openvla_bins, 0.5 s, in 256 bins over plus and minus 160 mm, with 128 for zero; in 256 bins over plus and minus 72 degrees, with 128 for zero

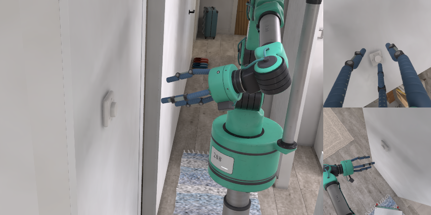R 30 -38 1241, -85 15 50, 49 59 65, 73. Camera 2059, 4 -91 -41

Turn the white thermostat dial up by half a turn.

78 152 114 154 101 135 146
